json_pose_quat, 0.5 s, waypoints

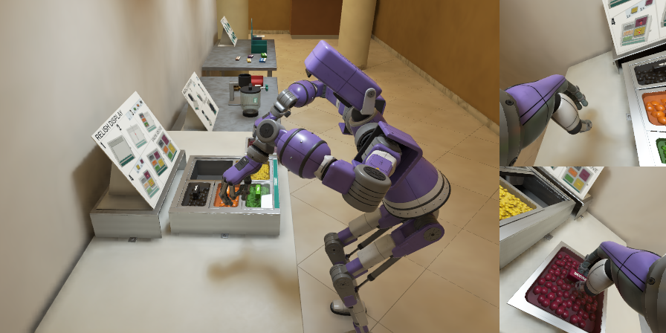R 467 -269 85, -1 0 -100, 100 2 -1, 10, tips 16 34 124, 24 60 126, 8 60 126, -10 40 62. L 540 360 201, 0 0 -100, -88 -48 0, 29, tips 15 -25 124, 24 -68 125, 7 -69 125, -10 -40 66. Base. Camera 461 1251 817, 4 -87 -49, -100 -4 0
{"right": {"position": [0.467, -0.269, 0.085], "rotation": [0.003, -0.699, -0.715, 0.001], "gripper": 0.010, "thumb": [0.016, 0.034, 0.124], "index": [0.024, 0.060, 0.126], "middle": [0.008, 0.060, 0.126], "ring": [-0.010, 0.040, 0.062]}, "left": {"position": [0.540, 0.360, 0.201], "rotation": [0.001, -0.861, 0.509, 0.000], "gripper": 0.029, "thumb": [0.015, -0.025, 0.124], "index": [0.024, -0.068, 0.125], "middle": [0.007, -0.069, 0.125], "ring": [-0.010, -0.040, 0.066]}, "base": [0.000, 0.000, 0.000]}

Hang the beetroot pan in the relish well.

{"right": {"position": [0.469, -0.266, 0.128], "rotation": [0.002, -0.699, -0.715, -0.002], "gripper": 0.000, "thumb": [0.018, 0.063, 0.112], "index": [0.021, 0.045, 0.120], "middle": [0.006, 0.044, 0.118], "ring": [-0.010, 0.041, 0.058]}, "left": {"position": [0.539, 0.360, 0.201], "rotation": [0.001, -0.861, 0.509, 0.001], "gripper": 0.030, "middle": [0.007, -0.070, 0.125]}}
